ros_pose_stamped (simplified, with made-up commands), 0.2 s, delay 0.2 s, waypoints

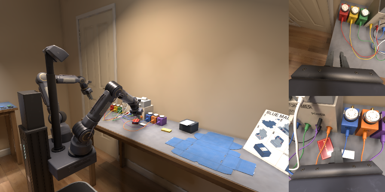R 626 -177 67, 55 16 -82, 27 -96 0, 0. L 443 329 205, 47 7 -88, 16 -99 0, 19. Base. Camera -435 -1155 560, 74 64 -20, 65 -76 1
right_pose: {position: {x: 0.6256, y: -0.1770, z: 0.0667}, orientation: {x: -0.945, y: -0.132, z: -0.297, w: 0.043}}
right_gripper: {position: 0.0000}
left_pose: {position: {x: 0.4430, y: 0.3289, z: 0.2051}, orientation: {x: -0.967, y: -0.076, z: -0.242, w: 0.018}}
left_gripper: {position: 0.0185}
base: {forward: 0.0000, left: 0.0000, turn_left: 0.000}

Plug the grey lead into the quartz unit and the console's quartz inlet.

right_pose: {position: {x: 0.6303, y: -0.1733, z: 0.0305}, orientation: {x: -0.944, y: -0.128, z: -0.299, w: 0.047}}
left_pose: {position: {x: 0.4429, y: 0.3295, z: 0.2046}, orientation: {x: -0.967, y: -0.076, z: -0.242, w: 0.018}}
